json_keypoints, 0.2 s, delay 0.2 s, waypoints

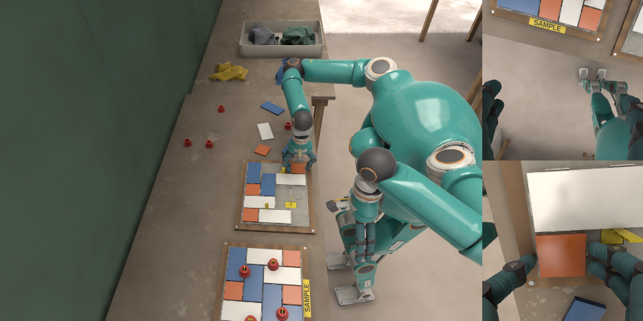R 343 -105 37, -1 -2 -100, 98 -18 -1, 57, tips 0 -39 146, 12 36 146, -12 36 146. L 322 346 284, 0 0 -100, 0 -100 0, 126, tips 0 75 145, 12 -74 147, -12 -74 147. Base. Camera 600 755 995, -3 -69 -72, -99 9 -5
{"right": {"points": [344.5, -102.5, 156.8, 305.2, -97.7, 37.1, 381.4, -112.0, 36.6], "thumb": [0.0, -38.6, 145.6], "index": [11.5, 36.0, 146.5], "middle": [-11.5, 36.0, 146.4]}, "left": {"points": [322.0, 345.7, 404.3, 321.7, 272.9, 284.2, 321.9, 419.0, 284.5], "thumb": [0.0, 75.1, 145.4], "index": [11.5, -74.0, 146.6], "middle": [-11.5, -74.0, 146.6]}, "base": [0.0, 0.0, 0.000]}

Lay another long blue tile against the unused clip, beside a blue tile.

{"right": {"points": [345.0, -114.5, 168.5, 301.3, -108.9, 48.8, 386.3, -124.8, 48.3], "thumb": [0.0, -43.0, 145.5], "index": [11.5, 41.1, 146.5], "middle": [-11.5, 41.1, 146.4]}, "left": {"points": [322.0, 345.5, 404.9, 321.7, 272.7, 284.7, 321.9, 418.8, 285.0]}, "base": [0.3, 0.2, 0.000]}
